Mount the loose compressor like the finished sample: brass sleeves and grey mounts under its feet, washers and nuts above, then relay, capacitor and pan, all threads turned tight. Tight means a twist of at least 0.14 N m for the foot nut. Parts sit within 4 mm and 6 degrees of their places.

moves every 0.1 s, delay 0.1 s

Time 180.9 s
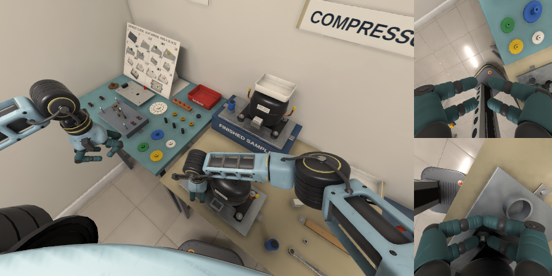C553 R492666313500600500507500600000t519493608i519507608m481514609r481486609e558582288 L420614323500600500590500544014t519515609i519485609m481485609r481515609e375558262

Rt500499500i500500499m500498499r500502499
R501500499t500495500i500504500m500500499r500500499
Rt500490501i500509501m500503500r500497500
Rt500490501i500510501m500504500r500496500
hold
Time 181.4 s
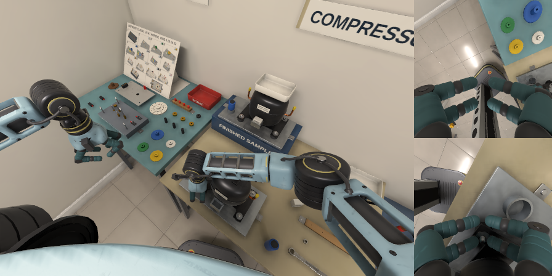C553 R492666313500600500507500600006t519488609i519511608m481514609r481485609e558582288 L420614323500600500590500544014t519515609i519485609m481485609r481515609e375558262

hold
hold
Rm500501500
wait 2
R500494499
R498485498
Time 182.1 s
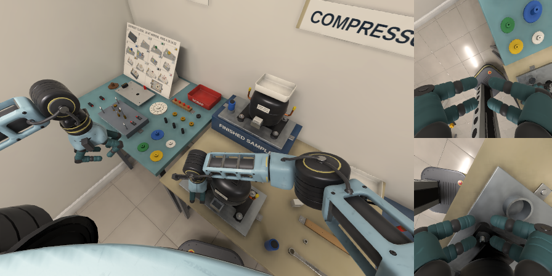C553 R492666313500600500507500600020t519482609i519518609m481518609r481482609e558582288 L420614323500600500590500544014t519515609i519485609m481485609r481515609e375558262

R493469497
R486453496e499484507
R484440495
R487432496
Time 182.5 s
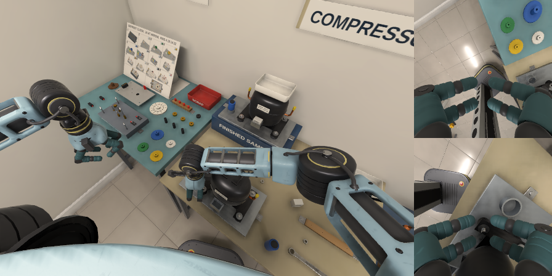C553 R489656313500600500507500600020t519482609i519518609m481518609r481482609e558579290 L420614323500600500590500544014t519515609i519485609m481485609r481515609e375558262

R495428497
R503427499
R518435502499507500500
R536449507499520500500
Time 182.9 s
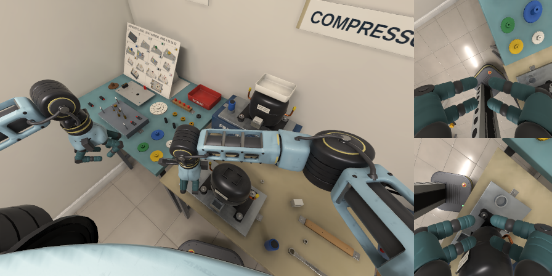C553 R487634313500600501508499600020t519482609i519518609m481518609r481482609e560570293 L420614323500600500590500544014t519515609i519485609m481485609r481515609e375558262

R554467511499531500500
R565482514500537500500
R571492515500540500500
R574497515500541499500
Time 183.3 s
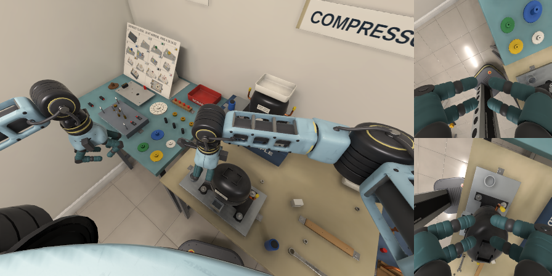C553 R500624316499600500533500594020t519482609i519518609m481518609r481482609e574565292 L420614323500600500590500544014t519515609i519485609m481485609r481515609e375558262

R574499515499541499500
R574499515499540500500
R574499515500540500500
R575500515500540500500
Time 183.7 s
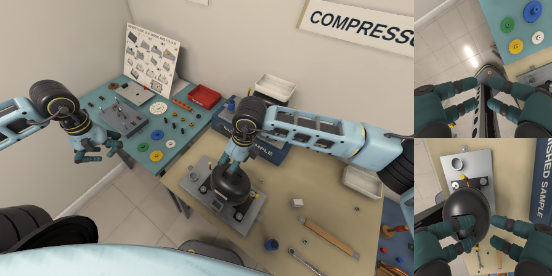C553 R526623322499600500574501567020t519482609i519518609m481518609r481482609e591564285 L420614323500600500590500544014t519515609i519485609m481485609r481515609e375558261

R574503515500541499500
R572509515500542499500
R561523513500536499500
R545541509500524499500
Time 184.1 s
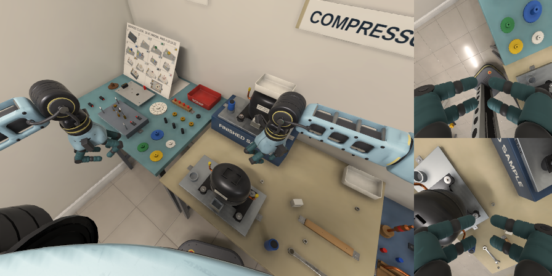C553 R549625327499600500596501528020t519482609i519518609m481518609r481482609e604564276 L420614323500600500590500544014t519515609i519485609m481485609r481515609e375558262

R527557505
R514567501
R505572500
R502574499
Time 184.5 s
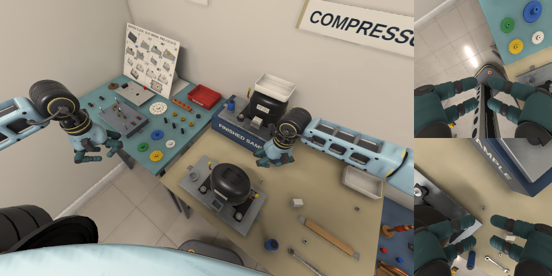C553 R558642329500600499599500512020t519482609i519518609m481518609r481482609e606569272 L420614323500600500590500544014t519515609i519485609m481485609r481515609e375558262

R500567499
R500556498
R499539498
hold
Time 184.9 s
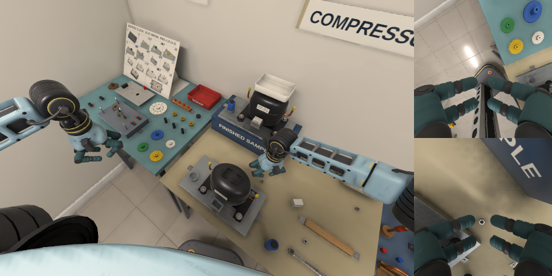C553 R559661329500600499599500512020t519482609i519518609m481518609r481482609e601578272 L420614323500600500590500544014t519515609i519485609m481485609r481515609e375558261

hold
R499503499
hold
hold
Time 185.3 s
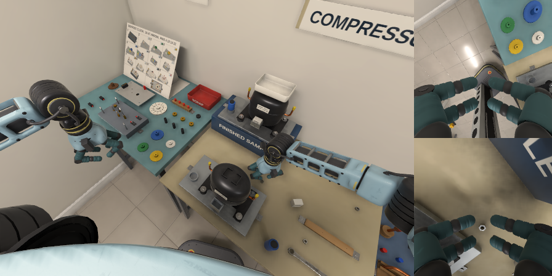C553 R558667329500600500599500513020t519482609i519518609m481518609r481482609e600580273 L420614323500600500590500544014t519515609i519485609m481485609r481515609e375558262

hold
R499501498500490500500t500501499i500498499m500498499r500501499
R497503498500480500500t500503498i500496498m500496498r500504498
R495508497500471500500t500501500i500499500m500499500r500501500
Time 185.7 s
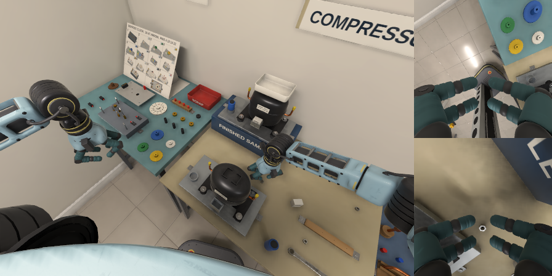C553 R558667328500600500598500518019t519482609i519517609m481517609r481482609e600580273 L420614323500600500590500544014t519515609i519485609m481485609r481515609e375558262

R494514497500468500500t500502499i500497499m500497499r500503499
R496518497500475501500t500499501i500501501m500501501r500499501
R498518498t500501500i500498500m500498500r500502500
R500513499t500499501i500501501m500501501r500499501
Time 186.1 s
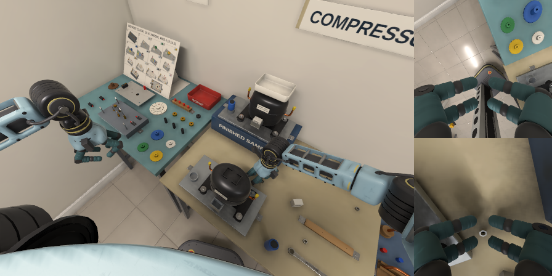C553 R556671328500600500590500544015t519484608i519515608m481515608r481484608e598581274 L420614323500600500590500544014t519515609i519485609m481485609r481515609e375558262

R500507499501498500500t500501499i500498499m500498499r500502499
Rt500503499i500496498m500496498r500504498
hold
Rt500500501i500501501m500501501r500499501
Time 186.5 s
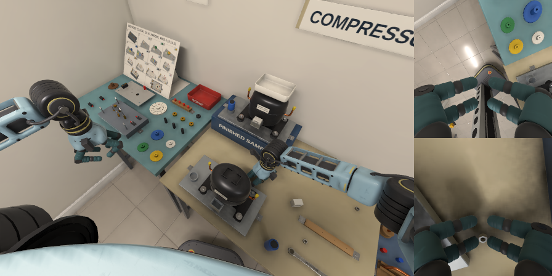C553 R556674328500600500587500549011t519486608i519513607m481513607r481487607e596583274 L420614323500600500590500544014t519515609i519485609m481485609r481515609e375558262

Ri500503502
R501500499t500504501i500497502m500497502r500503502
Ri500496501m500496501r500504501
Rt500505500i500495500
Rt500505500i500495500m500500501r500500501
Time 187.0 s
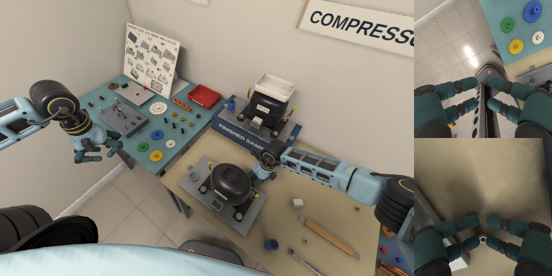C553 R556674328500600500587500549009t519488609i519512609m481512609r481487609e596583274 L420614323500600500590500544014t519515609i519485609m481485609r481515609e375558262

Rt500505500i500495500m500501500r500499500
Rt500503500i500497500m500499500r500501500
Rt500500499i500499498m500497498r500503498
hold
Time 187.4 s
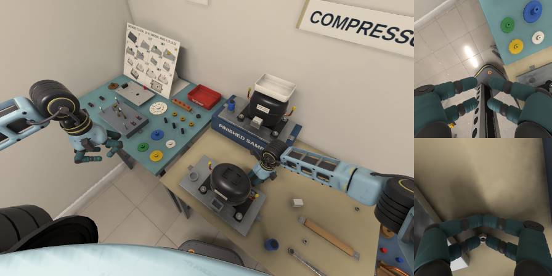C553 R556674328500600500587500549000t519494609i519507609m481511609r481488609e596583274 L420614323500600500590500544014t519515609i519485609m481485609r481515609e375558262

R500498499
R500490499t500501499i500498499m500496499r500504499
R501478499t500502499i500496498m500495498r500505498
R501460499t500503498m500494497r500505497
R501446497500502500500t500501500i500499500m500498499r500502499
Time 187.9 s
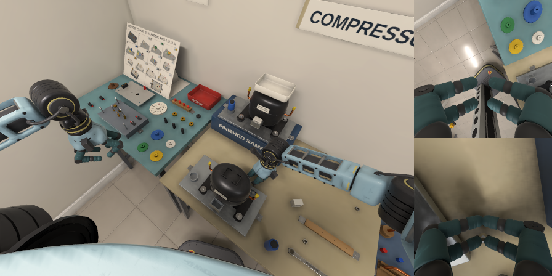C553 R556672328500600500587500549000t519493608i519506608m481510609r481490609e597581274 L420614323500600500590500544014t519515609i519485609m481485609r481515609e375558261

R499444492500509500500
R498450487499520500500
R497465483499537500500
R497478482499552500500i500499499
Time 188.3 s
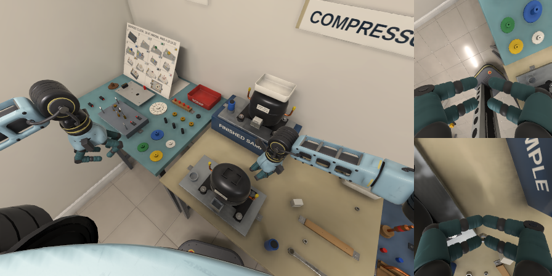C553 R556655327500600501591500542000t519493609i519506608m481510609r481490609e604575272 L420614323500600500590500544014t519515609i519485609m481485609r481515609e375558262

R498489481499562500500
R497494479499567501500
R497497478500568501500
R496499477500569500500
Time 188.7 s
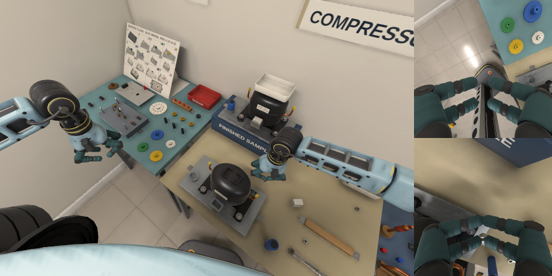C553 R554650320500600500596500473000t519493609i519507608m481510609r481490609e607575268 L420614323500600500590500544014t519515609i519485609m481485609r481515609e375558262

R496500477500569500500
R494503479500567500500
R490514480500556500500
R486525482500543500500
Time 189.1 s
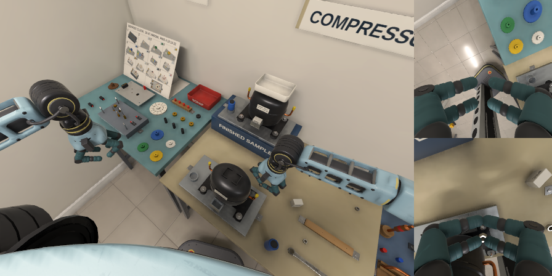C553 R553650314500600501553500415000t519493609i519507608m481510609r481490609e609578264 L420614323500600500590500544014t519515609i519485609m481485609r481515609e375558262

R486531487500526500500
R489531492
R493522496
hold
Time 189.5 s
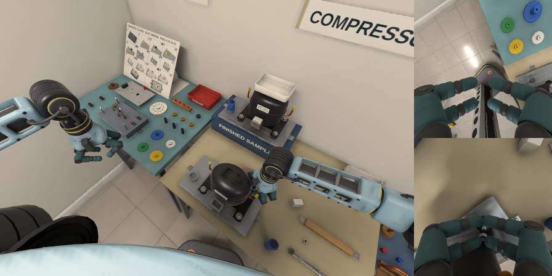C553 R549658310500600500527500404000t519493609i519507608m481510609r481490609e606584263 L420614323500600500590500544014t519515609i519485609m481485609r481515609e375558262

hold
R500501498500500501500
hold
hold
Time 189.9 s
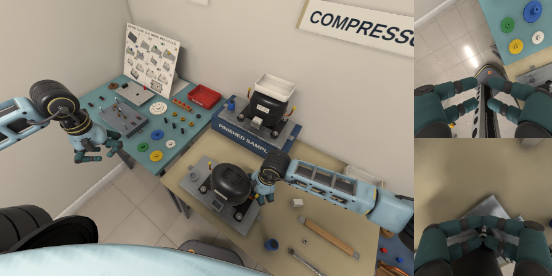C553 R548661310500600500525500403000t519493609i519507608m481510609r481490609e605585263 L420614323500600500590500544014t519515609i519485609m481485609r481515609e375558262

hold
R503502499
R504504499
R504506499
R503507499
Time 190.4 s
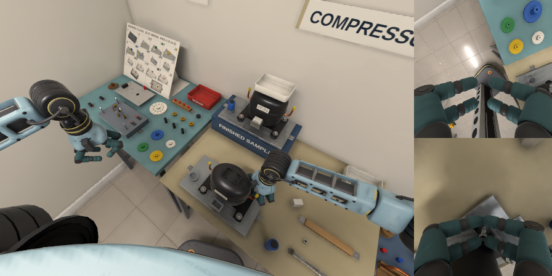C553 R549662310500600500525500403000t519493609i519507608m481510609r481490609e605585262 L420614323500600500590500544014t519515609i519485609m481485609r481515609e375558262

hold
R501503499
hold
hold
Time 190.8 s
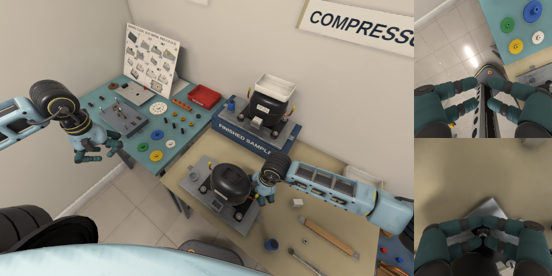C553 R549664310500600500526500403000t519493609i519507608m481509609r481490609e605586262 L420614323500600500590500544014t519515609i519485609m481485609r481515609e375558262

Rt500500499i500500499
Rt500496500i500503500m500501499r500499499
R500500499t500493501i500507501m500504500r500496500
Rt500493501i500508501m500506500r500495500
hold
R501499499i500503500
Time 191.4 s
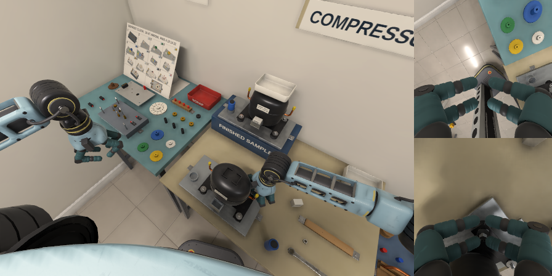C553 R549664309500600500525500403009t519487609i519512609m481512609r481487609e605586262 L420614323500600500590500544014t519515609i519485609m481485609r481515609e375558262

Rm500501500
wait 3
R502497498500501500500
R504490495500502500500
R513487485500507500500
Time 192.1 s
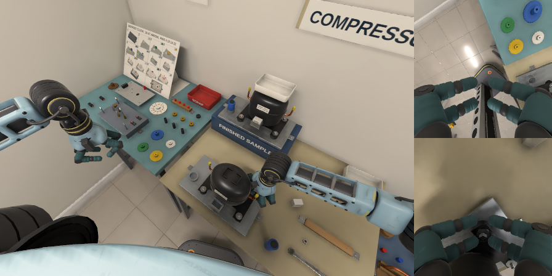C553 R549663309500600500525500403014t519485609i519515609m481515609r481485609e605586262 L420614323500600500590500544014t519515609i519485609m481485609r481515609e375558262

R526491472500515500500
R538497460500522500500
R545502452500525500500
R547504449499527500500
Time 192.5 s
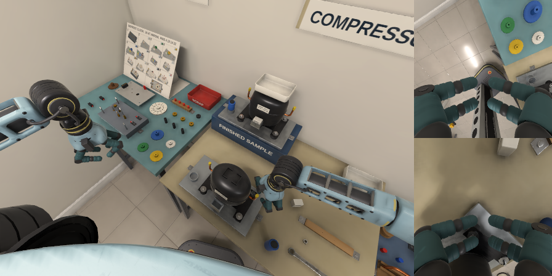C553 R556661303500600501513501401014t519485609i519515609m481515609r481485609e611583255 L420614323500600500590500544014t519515609i519485609m481485609r481515609e375558261

R548504448499527500500
R548504448499528500500
R548504448499528500500
R548504449499528500500
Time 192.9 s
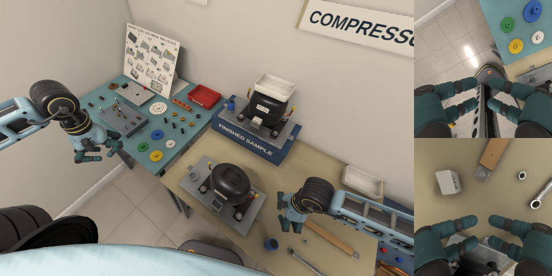C553 R570662287500600501483500401014t519485609i519515609m481515609r481485609e620576238 L420614323500600500590500544014t519515609i519485609m481485609r481515609e375558262

R547504449500527500500
R541507456500523500500
R530513467500517500500
R518514480499510500500
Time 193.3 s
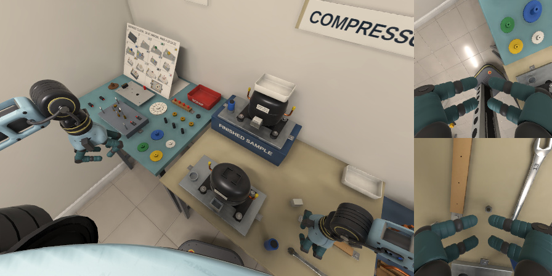C553 R583663273500600501458500409014t519485609i519515609m481515609r481485609e624564223 L420614324500600500590500544014t519515609i519485609m481485609r481515609e375558262

R509510490
hold
hold
hold
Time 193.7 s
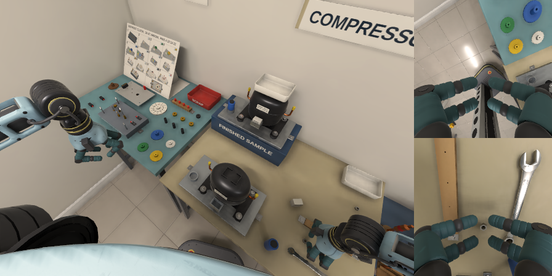C553 R589667267500600500447500415014t519485609i519515609m481515609r481485609e625562220 L420614324500600500590500544014t519515609i519485609m481485609r481515609e375558262

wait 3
R499500500
hold
hold
R499500499
hold
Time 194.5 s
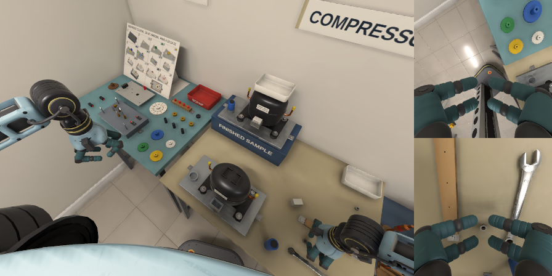C553 R589667267500600500447500415014t519485609i519515609m481515609r481485609e625563220 L420614324500600500590500544014t519515609i519485609m481485609r481515609e375558262

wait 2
R500508499
R501516499
R501521499
R501519499501499500500
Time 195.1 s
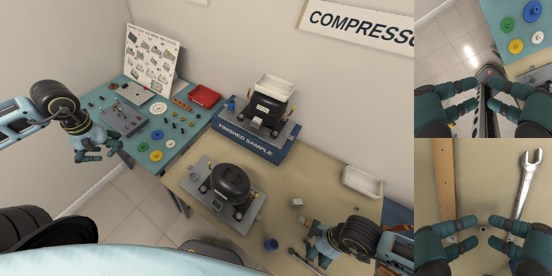C553 R589669267500600500447500415014t519485609i519515609m481515609r481485609e624564221 L420614324500600500590500544014t519515609i519485609m481485609r481515609e375558262

R500513499
hold
hold
hold
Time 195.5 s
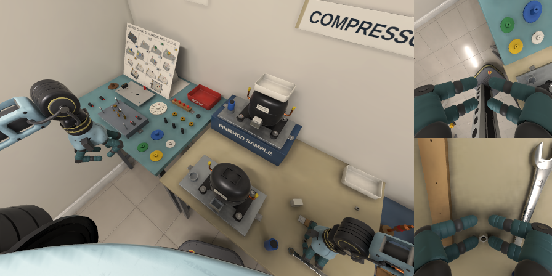C553 R590674267500600500448500415014t519485609i519515609m481515609r481485609e624567222 L420614324500600500590500544014t519515609i519485609m481485609r481515609e375558262

hold
Rt500505500i500495500m500495500r500505500
hold
Rt500505500i500495500m500495500r500505500
Rt500505500i500495500m500501500r500499500
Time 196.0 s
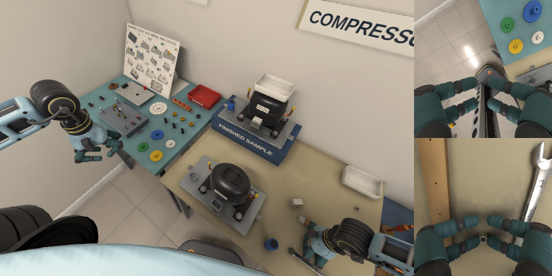C553 R590674267500600500448500415009t519488609i519513609m481513609r481487609e624567222 L420614324500600500590500544014t519515609i519485609m481485609r481515609e375558262

Rt500505500i500495500m500501500r500499500
Rt500505500i500495500
Rt500500499i500499499m500497499r500503499
Rt500500498i500499498m500496498r500504498
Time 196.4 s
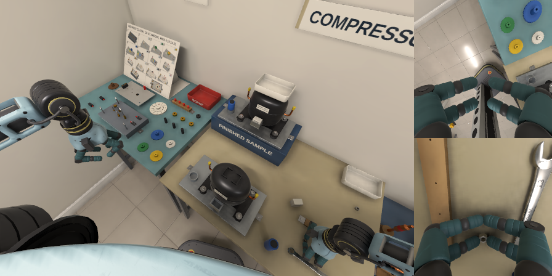C553 R590674267500600500448500415000t519494610i519507610m481513609r481488609e624567222 L420614324500600500590500544014t519515609i519485609m481485609r481515609e375558262

R499495500500499500500
R496486501500496500500t500502499i500498499m500496499r500504499
R488476505500487500500i500498499m500497499r500503499
R475466511500472500500
R463459516500459500500
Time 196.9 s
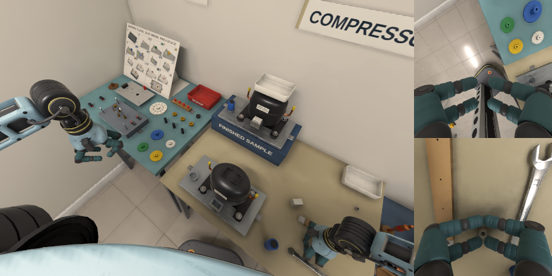C553 R589672267500600500450500413000t519494609i519507609m481509608r481491608e624566222 L420614324500600500590500544014t519515609i519485609m481485609r481515609e375558262

R455455519500451500500e500504519
R452453521500447500500
R451452521500446499500
R451452521500445500500
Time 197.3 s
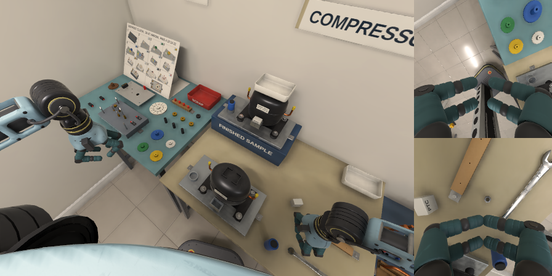C553 R576657273500600500497500400000t519494609i519507609m481508608r481492608e624566226 L420613324500600500590500544014t519515609i519485609m481485609r481515609e375558262

R451452521500445500500
R450453522500445500500
R449455522500444500500
R447458523500443500500
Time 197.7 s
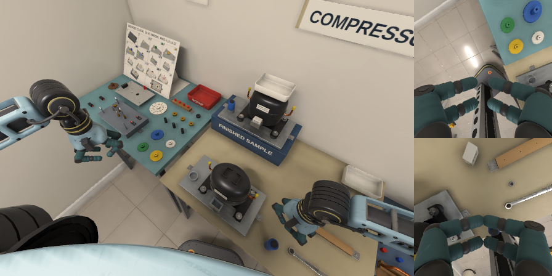C553 R560642281500600500554500416000t519494609i519507609m481508608r481492608e622571239 L420613324500600500590500544014t519515609i519485609m481485609r481515609e375558262

R445462524500443500500
R444467524500441500500
R444473524500439500500e459497565
R444478524501436500500e456495559
